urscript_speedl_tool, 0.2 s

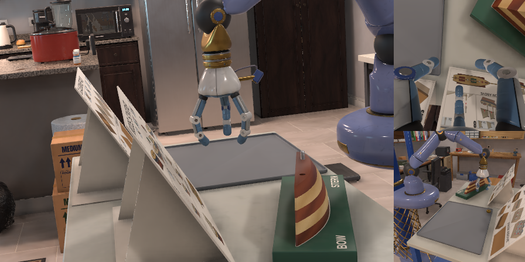R 31 303 1267, 1 100 0, -17 0 -99, 76, tips 0 -52 147, 37 21 147, -37 21 147. Base. Camera 441, -2 22 97, 100 9 0

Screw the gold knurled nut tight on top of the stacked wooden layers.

speedl(in_tool([-0.175, -0.160, 0.087, 0.02, 0.01, -1.73]), a=5)
rq_move(154)
set_thumb([0.000, 0.030, 0.000])
set_index([-0.029, -0.014, 0.000])
set_middle([0.026, -0.014, 0.000])
set_base([0.000, 0.000, 0.00])
